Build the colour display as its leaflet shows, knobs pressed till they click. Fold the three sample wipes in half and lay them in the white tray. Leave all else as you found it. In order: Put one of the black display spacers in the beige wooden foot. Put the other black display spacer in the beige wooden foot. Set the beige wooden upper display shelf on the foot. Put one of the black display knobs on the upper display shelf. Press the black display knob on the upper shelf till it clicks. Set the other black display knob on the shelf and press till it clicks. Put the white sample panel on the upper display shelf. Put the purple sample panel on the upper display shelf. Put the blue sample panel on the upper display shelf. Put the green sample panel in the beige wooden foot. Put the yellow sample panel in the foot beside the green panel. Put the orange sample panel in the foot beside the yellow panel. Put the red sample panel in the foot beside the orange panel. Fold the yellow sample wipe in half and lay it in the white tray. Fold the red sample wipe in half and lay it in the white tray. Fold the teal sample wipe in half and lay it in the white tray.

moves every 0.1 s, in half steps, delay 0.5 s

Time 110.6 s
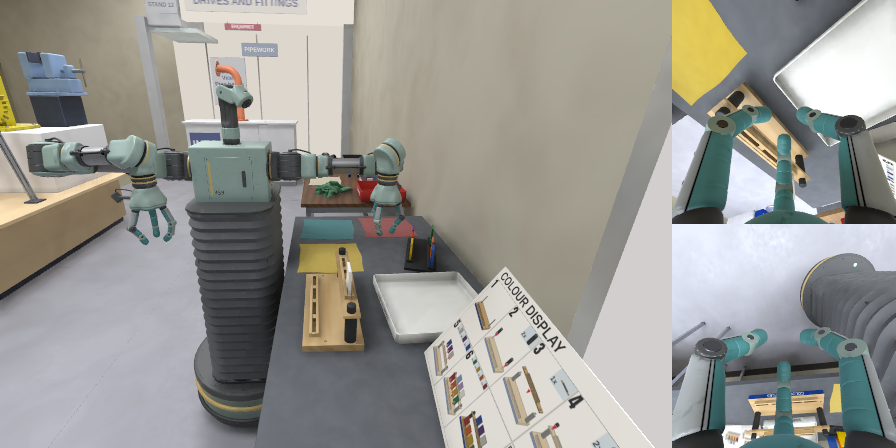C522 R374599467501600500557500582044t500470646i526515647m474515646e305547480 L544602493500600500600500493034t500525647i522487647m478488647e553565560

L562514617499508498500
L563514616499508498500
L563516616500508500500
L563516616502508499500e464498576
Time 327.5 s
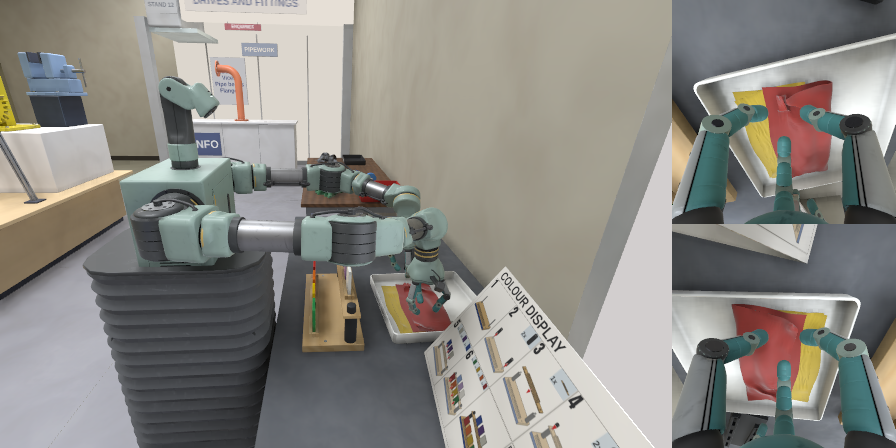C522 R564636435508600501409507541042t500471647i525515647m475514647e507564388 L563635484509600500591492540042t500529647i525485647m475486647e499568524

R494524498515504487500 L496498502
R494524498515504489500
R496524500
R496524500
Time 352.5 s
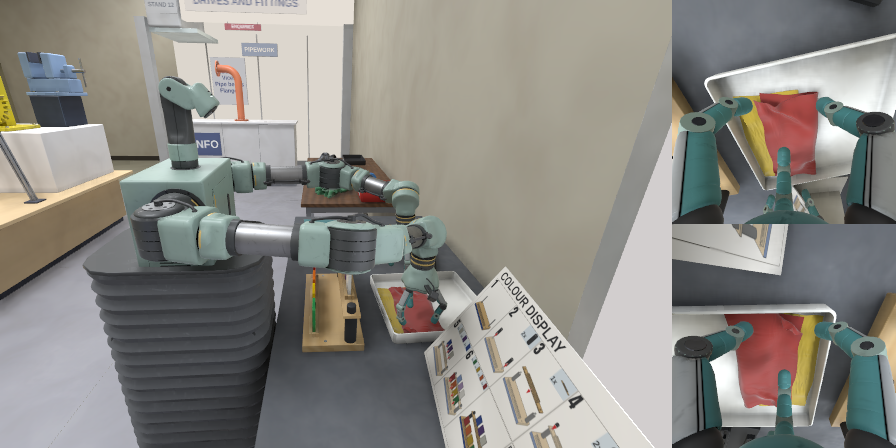C522 R558637432500600500409500542082t500451646i542525647m459525647e507564384 L561630484507600500592493540082t500549647i542475647m458476647e499564526

R497442514500490500500 L480460505502512506500
R497448514500490500500 L482464505502510504500
R497454512500492500500 L482468503500508504500
R495462510500494500500 L484474503500506504500
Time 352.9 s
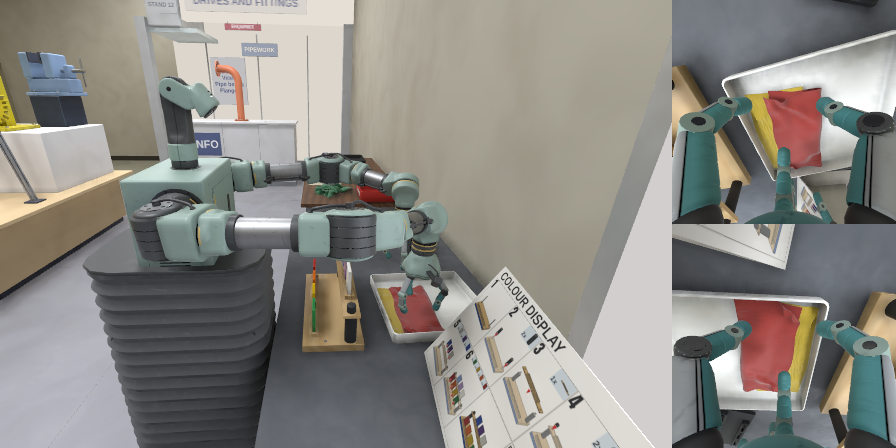C522 R558630433500600500407500536082t500451647i543525647m458525647e507560384 L559625485505600500593496536082t500549647i542476647m458475647e498561527

R496470506500496500500 L488478503500506502500
R496482504500496500500
hold
hold
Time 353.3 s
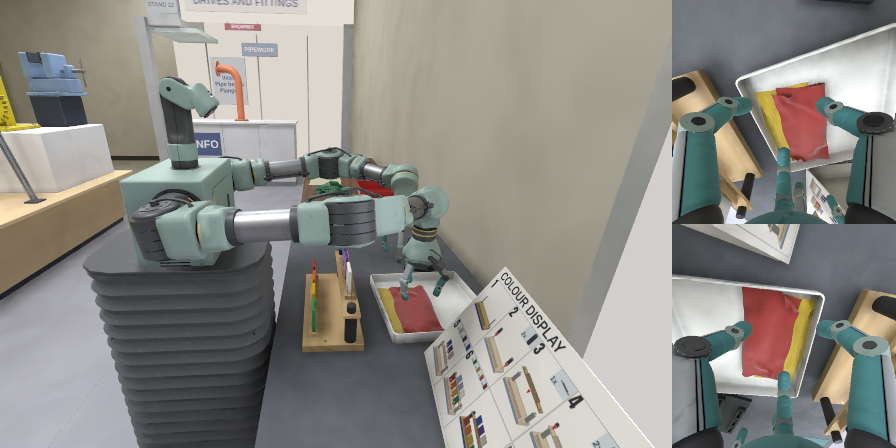C522 R558621435500600500405500531082t500451646i543524647m458525647e507555386 L556620486502600500595498530082t500549647i542476647m458475647e498557528

R498496500
hold
hold
hold
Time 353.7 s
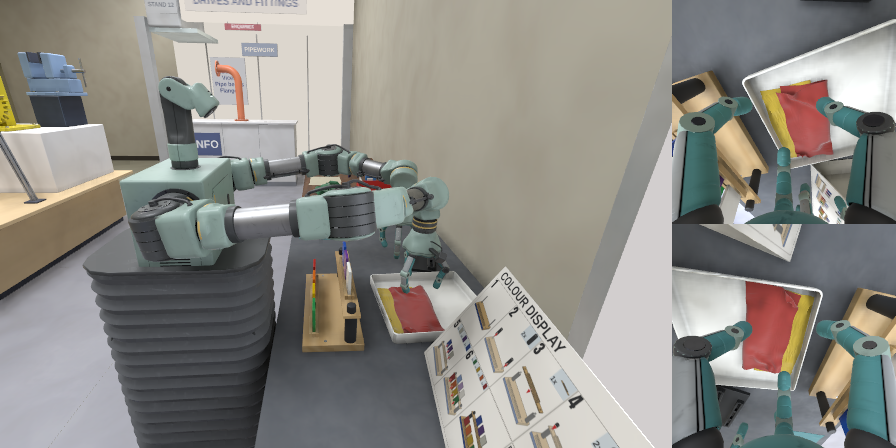C522 R558617436500600500404500528082t500451646i543524647m458525647e506552388 L554617486501600500596500527082t500549647i542476647m458475647e497555529

B500503500
B499509500
B497516499
B496523499
B496529499
B495535499
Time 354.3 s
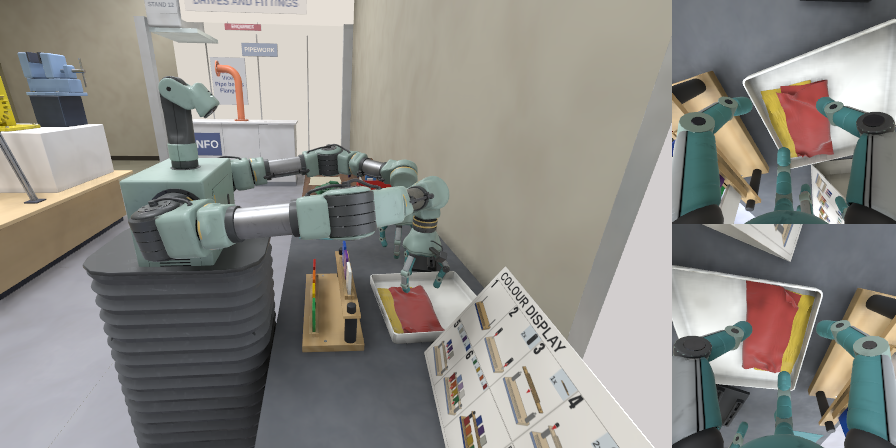C522 R558617437500600500404500528082t500451646i543524647m458525647e506551388 L554617487500600500596500527082t500549647i542476647m458475647e497555530

B494540498
B493545498
B493550498
B492555498
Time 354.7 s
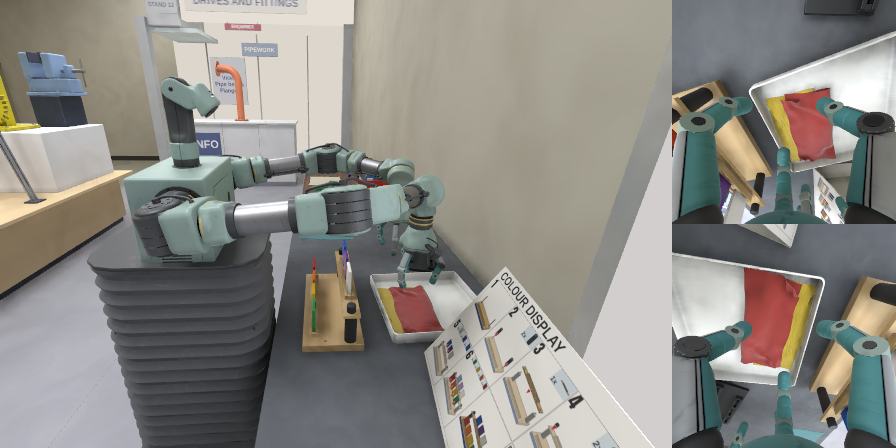C522 R556617443500600500404500528082t500451646i543524647m458525647e505551394 L553617493500600500596500527082t500549647i542476647m458475647e496555536

B491559498
B491563498
B491566498
B490568498
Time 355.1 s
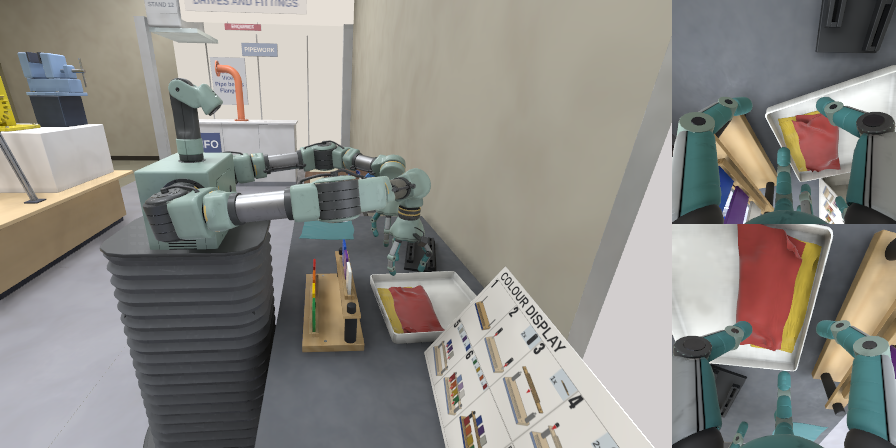C522 R552617460500600500404500529082t500451646i543524647m458525647e501551410 L549617510500600500597500526082t500549647i542476647m458475647e493555552

B490570497
B490571497
B489571497
B489571498
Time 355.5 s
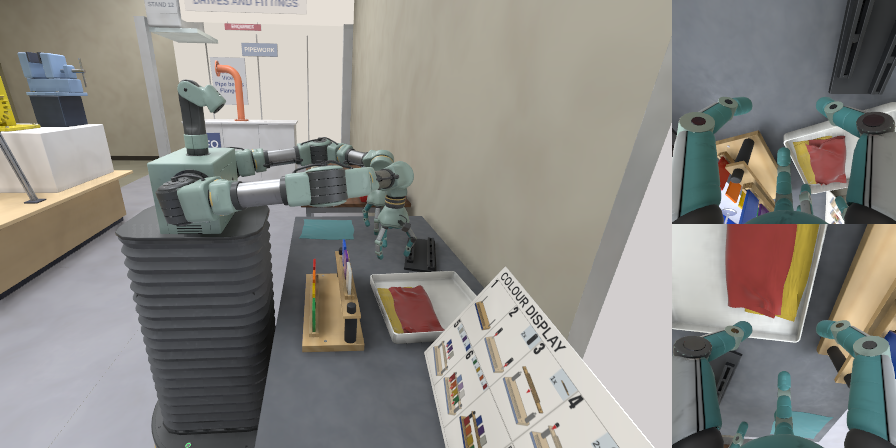C522 R546617489500600500404500529082t500451646i543524647m458525647e494551441 L544617539501600500597500526082t500549647i542476647m458475647e487555583

B490571498
B490570498
B490568497
B490566497
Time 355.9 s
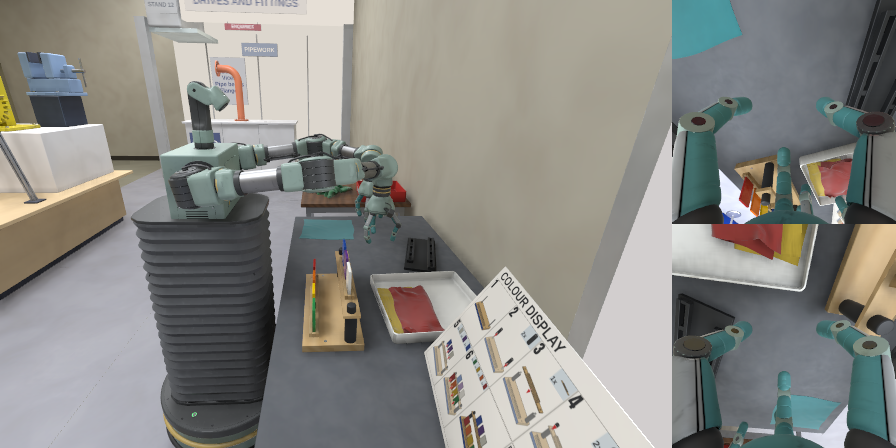C522 R541617514500600500405500530082t500451646i543524647m458525647e489551463 L539617564500600500597500525082t500549647i542476647m458475647e483555605

B491563498
B492559498
B492555498
B492550498
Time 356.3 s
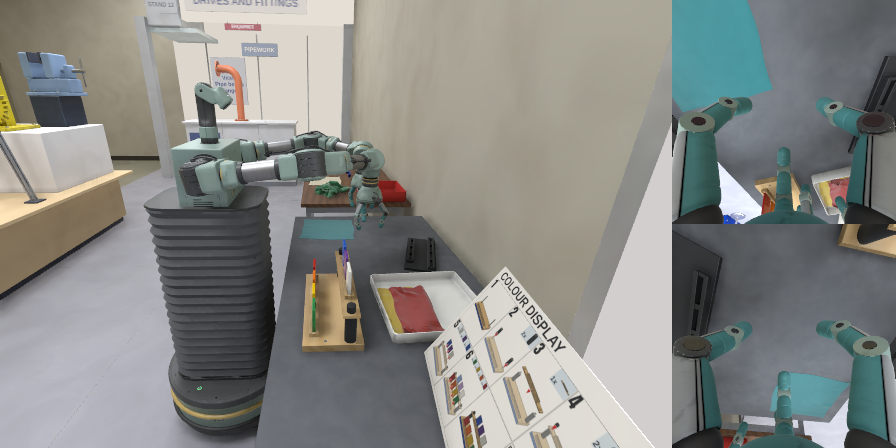C522 R535617544500600500405500531082t500451646i543524647m458525647e483551493 L533617594500600500597500524082t500549647i542476647m458475647e478555634

B493545498
B494540498
B495535499
B496529499
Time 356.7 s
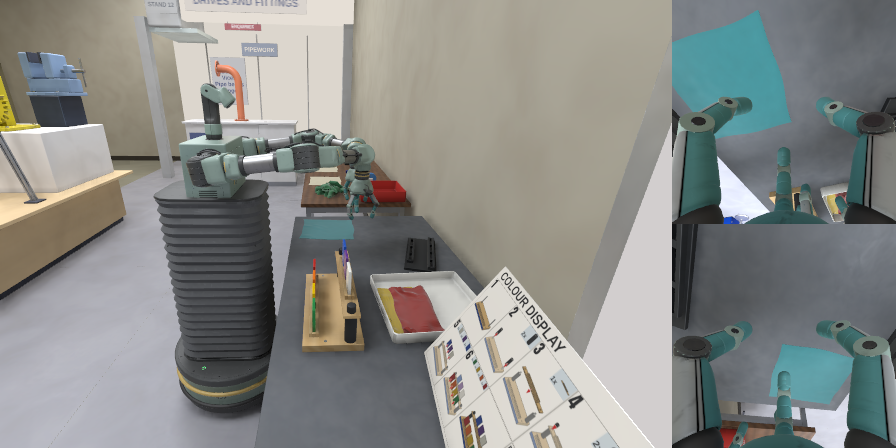C522 R530617569500600500405500531082t500451646i543524647m458525647e478551519 L529617619501600499597500523082t500549647i542476647m458475647e474555661

B497522499
B498516499
B499510500
hold
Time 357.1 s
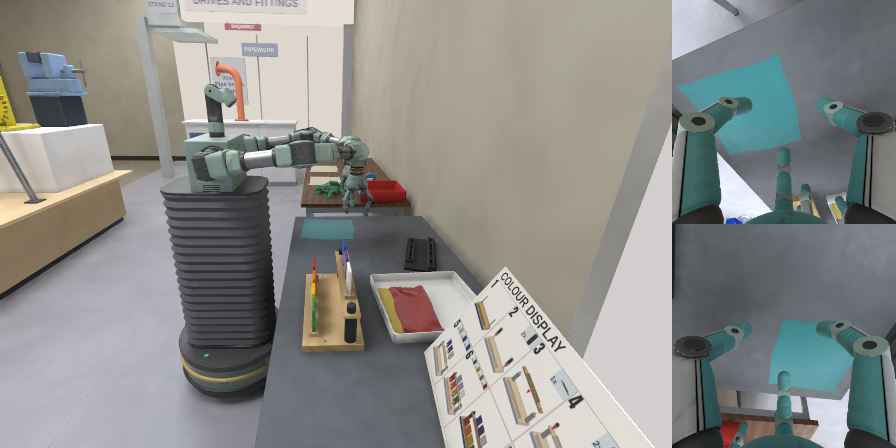C522 R527617587500600500405500532082t500451646i543524647m458525647e474551538 L525617637501600499597500523082t500549647i542476647m458475647e470555680

hold
hold
hold
hold
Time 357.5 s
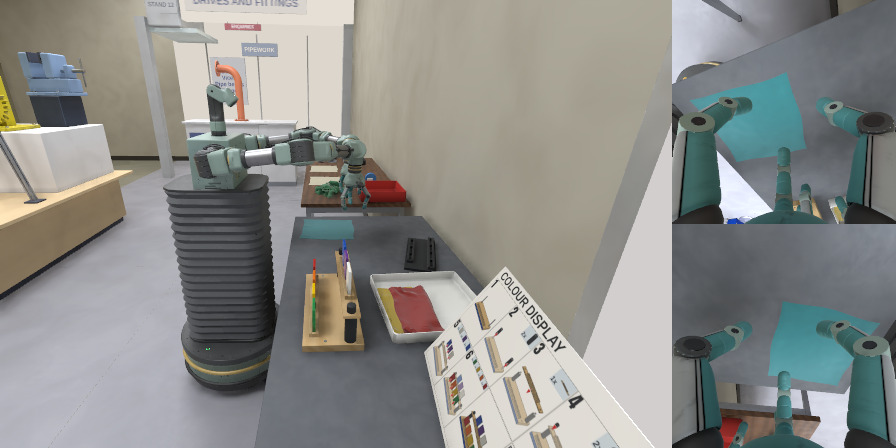C522 R525617596500600500405500532082t500451646i543524647m458525647e472551548 L524617646500600499597500523082t500549647i542476647m458475647e469555690

hold
R478500502 L480502502
R458506501 L460506501
R430512501 L430512501
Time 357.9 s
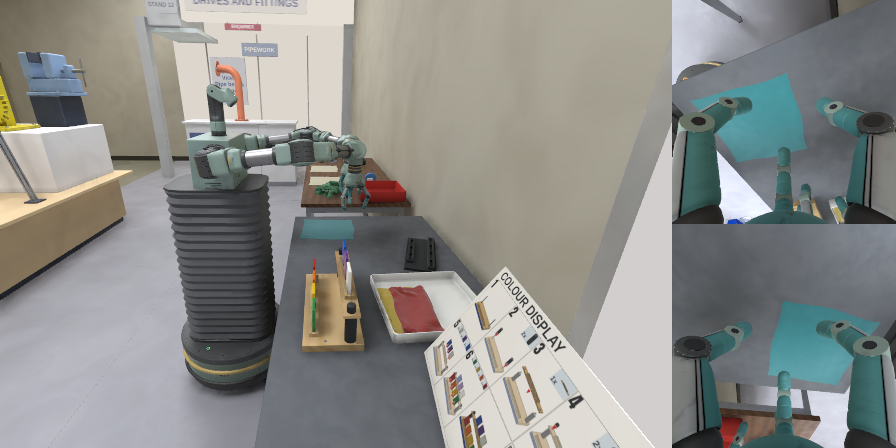C522 R526617595500600500405500532082t500451646i543524647m458525647e472551549 L524617645500600500597500523082t500549647i542476647m458475647e469555691

R408518500 L408516502
R394520502 L394520502500498500500
R386524504500498500500 L388524504
R386526504 L388528504
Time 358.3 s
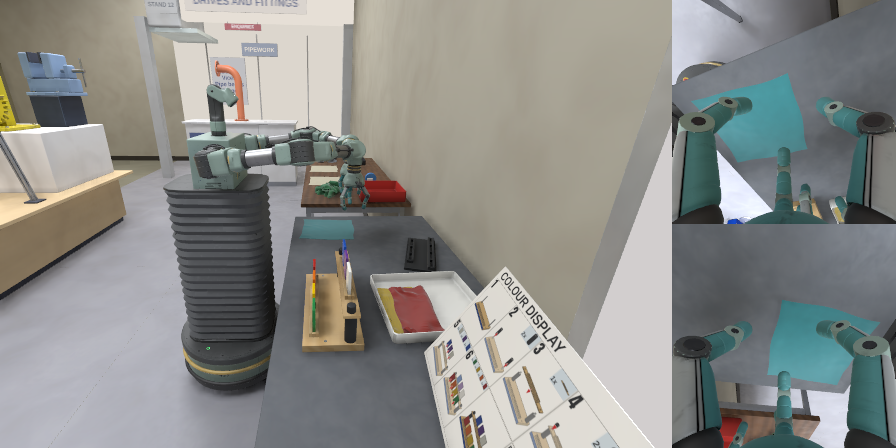C522 R524617596500600500405500532082t500451646i543524647m458525647e472551549 L523617646501600500597500523082t500549647i542476647m458475647e469555691

R386532504 L390532504
R390538504 L392538504500498502500
R392544502 L396544504
R396550504500498500500 L400550504500496502500
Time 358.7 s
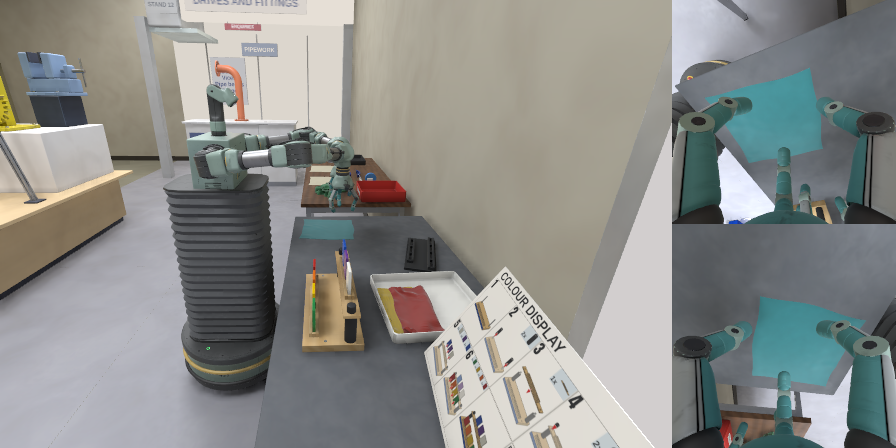C522 R511620596500600500405500532082t500451646i543524647m458525647e470552540 L509620646501600500597499523082t500549647i542476647m458475647e466556701

R400554502 L406556504
R408556502 L416554504500496500500
R420550502500498502500 L428550503500496500500
R438542501 L442540503
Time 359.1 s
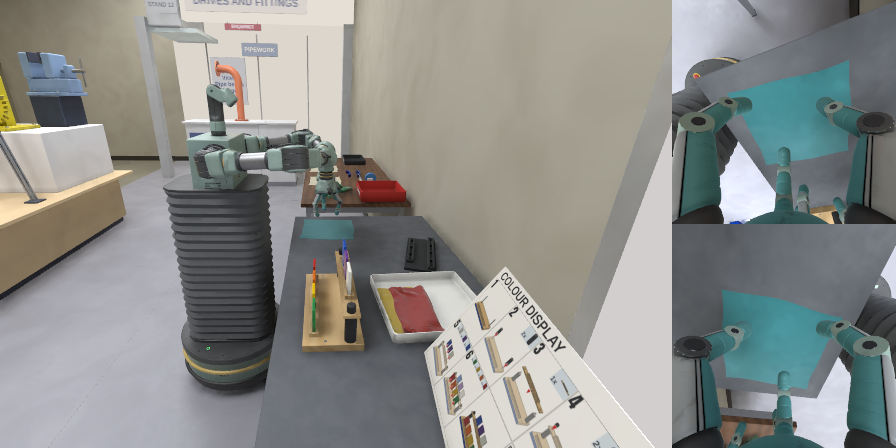C522 R493626597500600500405501531082t500451646i543524647m458525647e468554532 L492626647501600500597499524082t500549647i542476647m458475647e463560710

R452530501 L456530501
R470518499 L472518501
L484508500
hold
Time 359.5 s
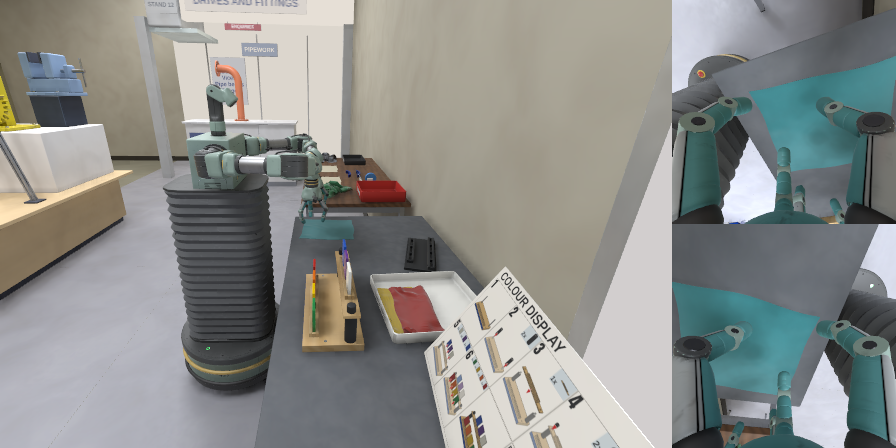C522 R478634597501600500405501531082t500451646i543524647m458525647e467560529 L478635647501600500597499526082t500549647i542476647m458475647e461566714

hold
R498498500
hold
hold
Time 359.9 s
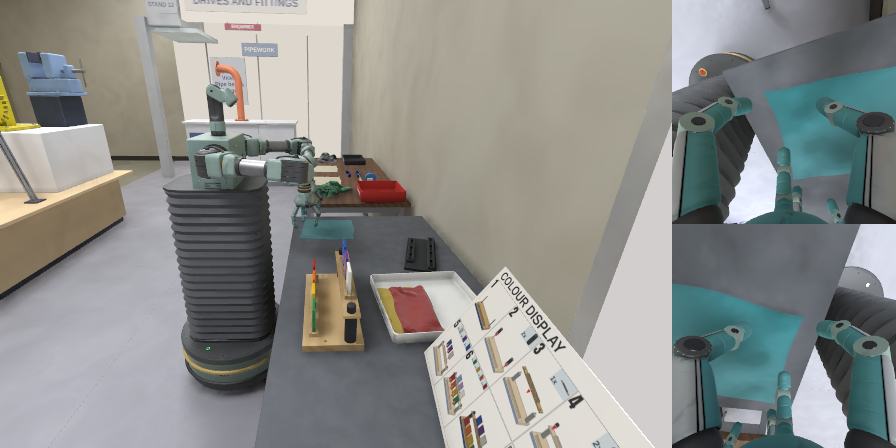C522 R471639597500600500405500530082t500451646i543524647m458525647e467565529 L472640648501600500596499527082t500549647i542476647m458475647e460571716

hold
L500498500
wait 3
R498504500 L500504500
R500512500 L502512500
R500524500 L504522500
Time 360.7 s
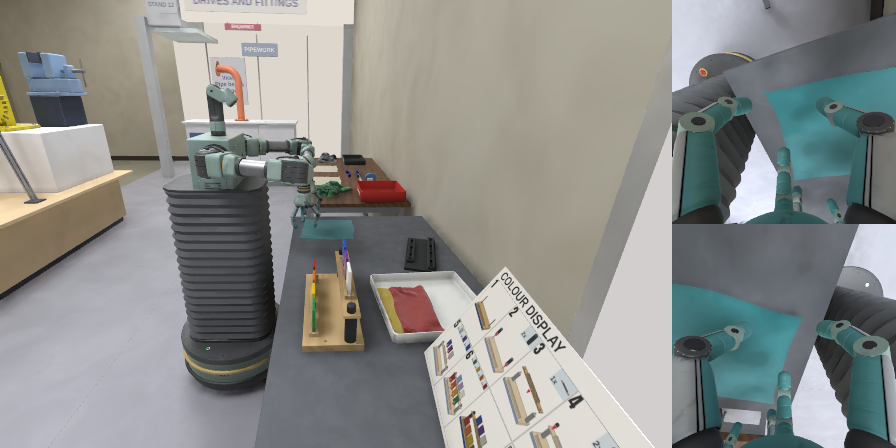C522 R471640597500600500405500530082t500451646i543524647m458525647e467565529 L471640648501600500596500527082t500549647i542476647m458475647e460571716

R502532498502502500500 L506530498500498502500
R502538498 L504536498
R502540498 L502538500
R500532500 L500532500500500500500
R498522500 L500524500
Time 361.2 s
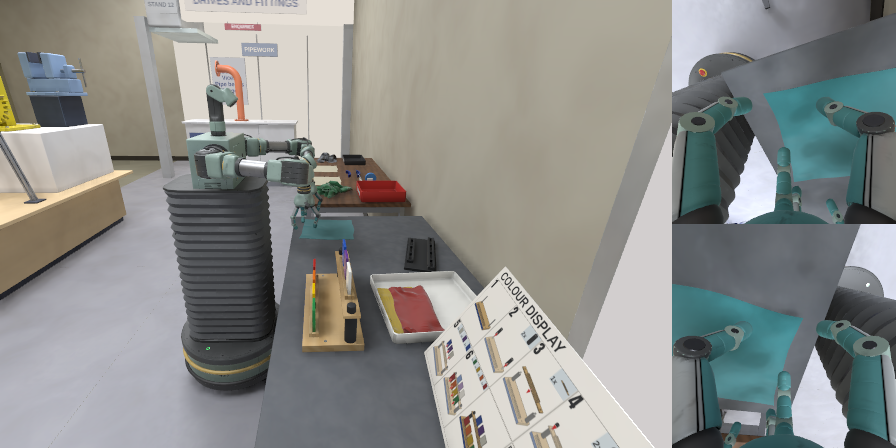C522 R471641597500600500405500530082t500451646i543524647m458525647e467566529 L472641648501600500596500527082t500549647i542476647m458475647e460572716

R498512500
hold
hold
hold
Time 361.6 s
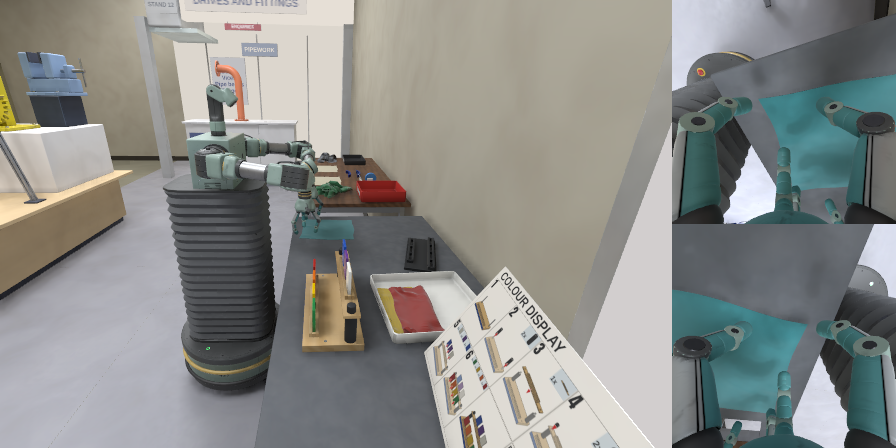C522 R471647597500600500405500531082t500451646i543524647m458525647e467570529 L473647647499600500596501528082t500549647i542476647m458475647e460575715

hold
hold
R498498500 L498498500
R498506500 L498506500
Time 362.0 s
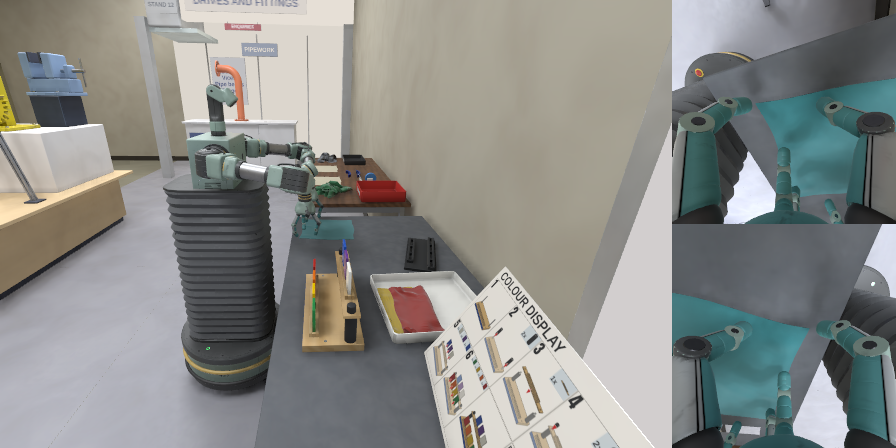C522 R471650597500600501405500531082t500451646i543524647m458525647e467572529 L473650647500600500596500528082t500549647i542476647m458475647e460577715

R498514500 L498514500
R498520500 L498522500
R498522500 L498522500
R498518500 L498518500
R498512500 L498512500
R498510500 L498510500
R498508500i499500500 L498508500
R498506500
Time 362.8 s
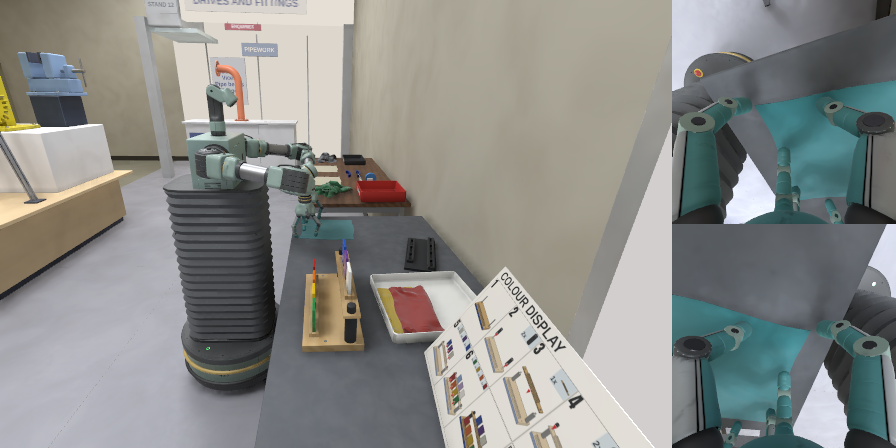C522 R471652597500600501405500531082t500451646i543524647m458525647e467573529 L473652647500600500596500528082t500549647i542476647m458475647e460579715

L498506502
R498504500 L498504502
Ri498501500
Lt500499500i501499501m499500501
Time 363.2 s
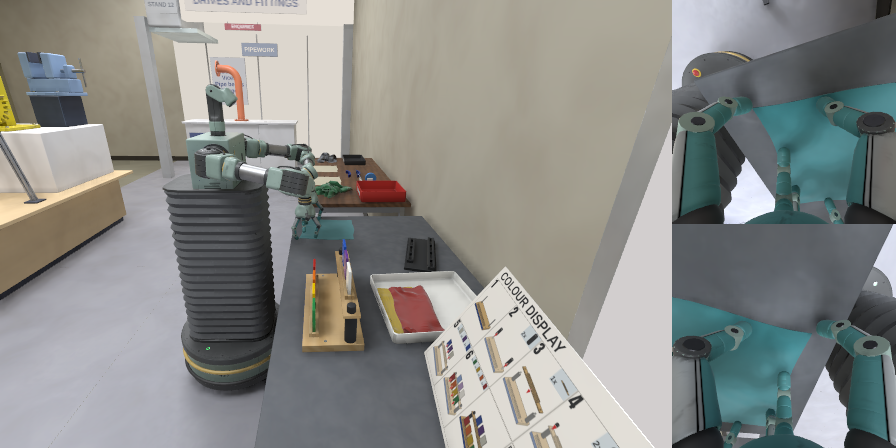C522 R471653597500600501405500531082t500451646i543524646m458524647e467575529 L473653647500600499596500528082t500549647i542476646m458476646e459580715

hold
Rt500499501i498501501
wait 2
R498504502t500508500i492496500m507496500 L496504498t500491500i493504500m507505500
R498504506t500512500i489494500m510494500 L496504494t500488500i490506500m510506500
R498504508m510494500 L496504492t500488500m510506500
R498504510500500500500t500499500i489494500m510494500 L498504490t500488500i489506500m499500500
R496504512t500496499i489494500m510493500 L498504490t500488500i489506500
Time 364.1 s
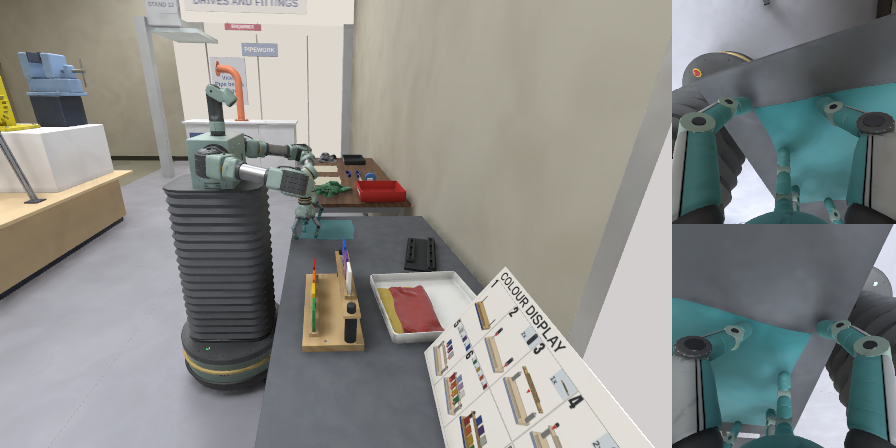C522 R471653597500600501405500531082t500451647i543524647m458525647e467575529 L473653647500600499596500527082t500549646i542476647m458475647e459580715

R498504512t500509498i492496498m508495498 L498504490t500492498i491505497m510507498
R498504512t500526493i477487489m524486490 L496506486t500478492i475514488m530519490
R500504510t500538486i465480477m537478478 L494504484t500466484i464521476m544527477
R498502510t500536483i465480474m537478475 L496502486t500468483i466520475m541524474
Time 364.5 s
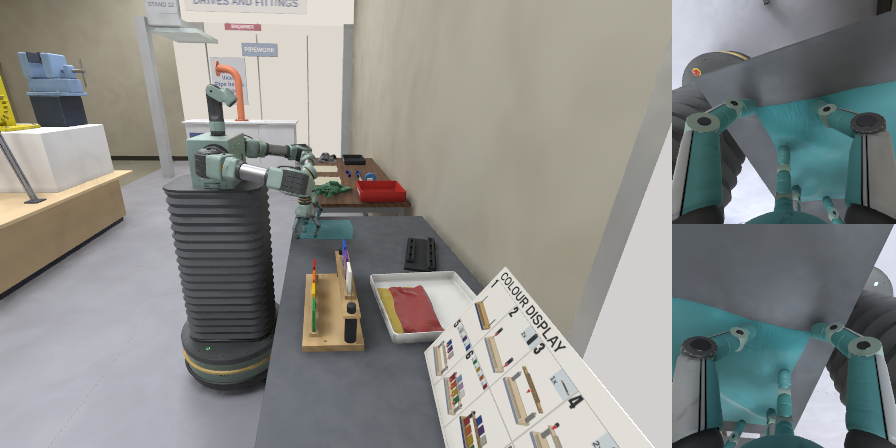C522 R472653598500600501405500531069t500457647i536520647m463522647e467575530 L473653646500600499596500527068t500540647i536480647m461477647e460580714

R498500512t500522490i479488486m522487486 L496498488t500482492i481511489m521512488
R496500512t500483510i520513514m482512513 L496500488t500490497i488506496m512505496
R498496498i520513513 L496498502t500493499i492504500m507502500
Rt500484507 Lt500488496i488506497m511504497
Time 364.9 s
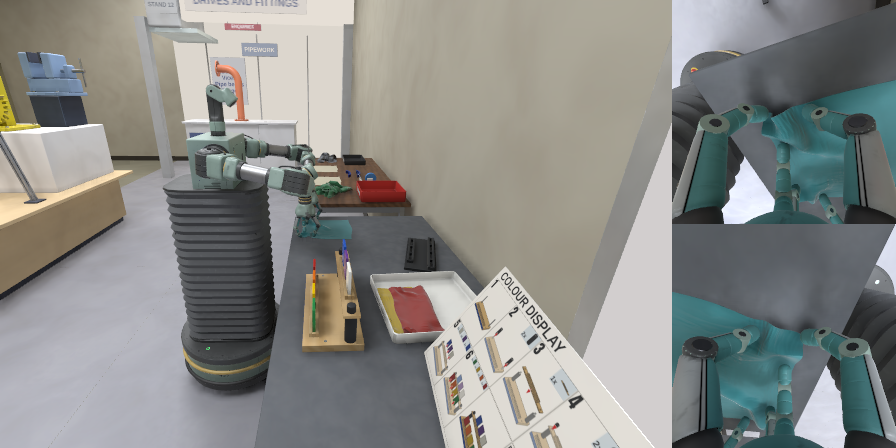C522 R472653600500600501405500531044t500466645i522513644m474516644e468575532 L473653645500600500596500527041t500527645i521488643m471482645e460580713

Rt500490504i511507504m491506504 Lt500485495i486507494m514506495
Rt500493501i508505502m494504502 L498500502t500484494i484508492m515507493
Lt500484492i483510490m516508491
Ri504502501m495503501 Lt500487494i486509493m513507493
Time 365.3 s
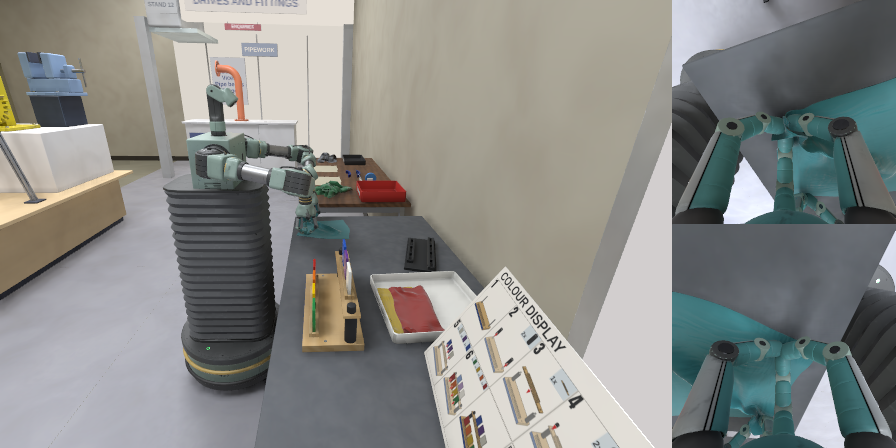C522 R471654602500600500405500531001t500489640i506502637m493503637e469576534 L473654643500600500596500528003t500511641i506498637m491497638e461581711

Lt500492496i491506496m508505496
Rm495503502 Lt500495498i495504498m504503498
Rt500499500 L498502502t500491496i490507495m508505496
Lt500490495i489508494m510506495
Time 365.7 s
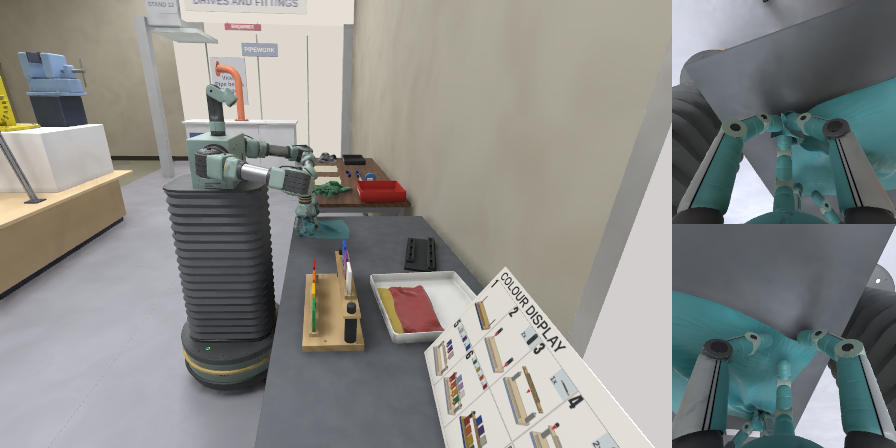C522 R472653601500600501405500531035t500475645i523513646m478513646e468575533 L473653643500600500596500527003t500510644i507496642m491495642e461580711

Rt500500501i503501502 Li489508493m510506494
Rm495503502 Li488508493m511506494
Rt500501501
Rm495503502
R496504500i504501501
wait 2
R496498500t500501500
